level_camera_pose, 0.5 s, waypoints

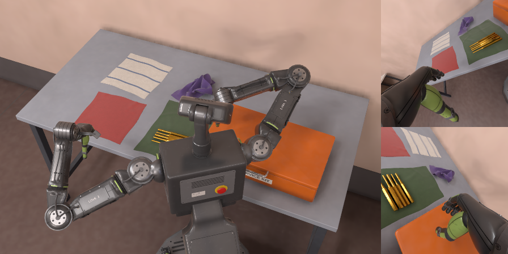R 82 1374 1291, 1 100 -10, -7 10 99, 45, tips 15 17 125, 21 77 126, 4 77 125, -13 77 122, -27 80 109. L -434 1330 1120, 0 100 0, -13 0 -99, 96, tips 15 12 123, 21 -106 124, 4 -106 125, -13 -107 122, -28 -104 102. Base. Camera 1562, -2 74 67, 100 2 0
R521844573501600490493510599045t500500500i500500500m500500500r500500500l500500500 L391832530500600500487500401096t500500500i500500500m500500500r500500500l500500500 B500500500

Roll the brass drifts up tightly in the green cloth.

R520843572501600491493509599045 L391833530500600500487500401096 B489583406
